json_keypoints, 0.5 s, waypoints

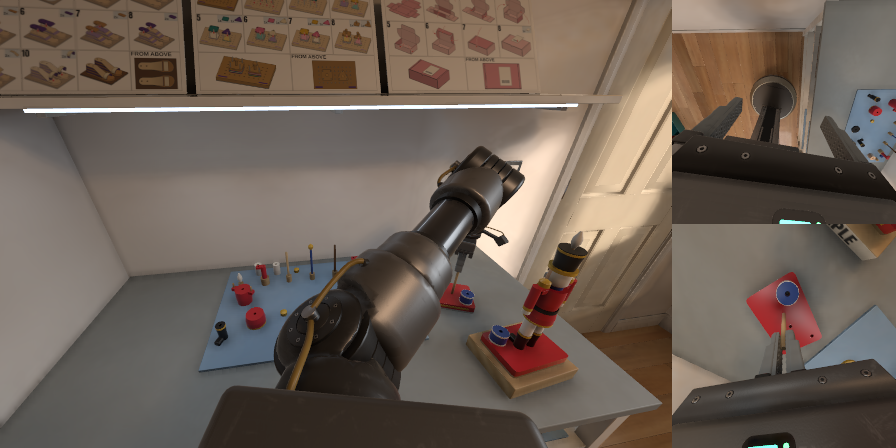R -275 -778 136, 1 0 -100, 40 91 0, 7. L 456 -24 504, 0 0 -100, 0 -100 0, 110. Base. Head -85 28. Camera 58 -91 635, 8 -88 -47, -100 -9 0
{"right": {"points": [-275.6, -778.0, 255.6, -280.2, -790.4, 135.6, -269.3, -765.8, 135.6]}, "left": {"points": [456.1, -24.0, 623.7, 456.1, -89.0, 503.7, 455.9, 41.0, 503.8]}, "base": [0.0, 0.0, 0.000], "head": [-1.484, 0.485]}

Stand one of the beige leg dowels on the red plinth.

{"right": {"points": [-275.0, -778.0, 251.5, -278.4, -787.2, 131.5, -270.3, -768.9, 131.6]}, "left": {"points": [456.3, -24.0, 623.6, 456.3, -89.0, 503.6, 456.1, 41.0, 503.7]}}
